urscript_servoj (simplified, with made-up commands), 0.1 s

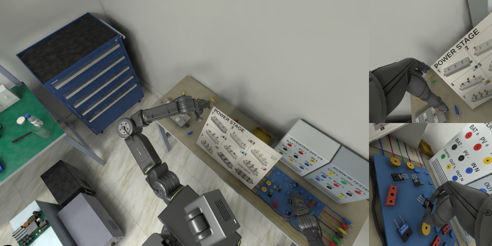R joints 93 76 -115 120 54 -31 24, 477 -269 40, 14 -5 -99, 81 58 9, 8, tips 15 24 91, 15 52 91, 6 37 54, -8 35 49, -18 35 44. L joints 145 78 -116 119 89 -81 40, 448 330 313, 0 0 -100, -100 0 0, 81, tips 13 10 103, 18 -89 104, 3 -90 105, -11 -90 102, -24 -88 86. Torso joints 679. Base. Camera 41 -12 1211, 30 37 -88, 69 -72 -7
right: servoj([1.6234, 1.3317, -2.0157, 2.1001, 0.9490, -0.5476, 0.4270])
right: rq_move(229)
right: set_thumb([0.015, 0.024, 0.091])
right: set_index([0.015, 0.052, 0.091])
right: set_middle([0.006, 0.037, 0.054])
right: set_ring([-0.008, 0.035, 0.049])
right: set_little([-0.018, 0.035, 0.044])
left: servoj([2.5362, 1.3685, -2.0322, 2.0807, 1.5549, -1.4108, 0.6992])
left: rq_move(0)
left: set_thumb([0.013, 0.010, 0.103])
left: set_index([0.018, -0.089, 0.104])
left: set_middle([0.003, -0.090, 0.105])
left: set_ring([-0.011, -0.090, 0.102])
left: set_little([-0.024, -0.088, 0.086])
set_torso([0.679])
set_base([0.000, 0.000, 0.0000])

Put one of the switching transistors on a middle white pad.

right: servoj([1.6960, 1.3862, -1.9827, 2.1653, 1.0620, -0.6312, 0.3505])
right: rq_move(255)
right: set_thumb([0.015, 0.027, 0.089])
right: set_index([0.016, 0.049, 0.090])
right: set_middle([0.006, 0.037, 0.055])
